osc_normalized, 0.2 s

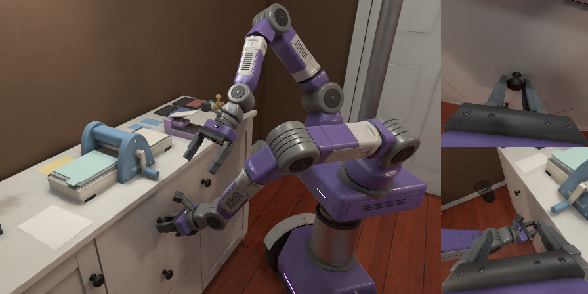R 521 35 884, 65 37 -67, 50 -87 0, 94. L 634 2 656, 65 -57 -50, -66 -75 0, 35. Camera 660 825 1352, -22 -86 -47, -97 25 0

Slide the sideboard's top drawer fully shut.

[0.000, 0.000, 0.000, 0.000, 0.000, 0.000, -1.00, 0.021, -0.019, 0.000, 0.000, 0.000, 0.000, 1.00]
